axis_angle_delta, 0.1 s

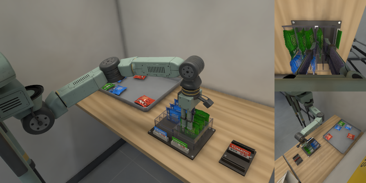R 657 -421 919, -1 0 -100, -100 0 1, 20. Base. Camera 156 -702 1438, 56 64 -53, 70 -71 -12

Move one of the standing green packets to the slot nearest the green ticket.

position: 0.0 0.0 0.0; rotation: -0.49 -0.66 -0.56 0.1; gripper: 2.2
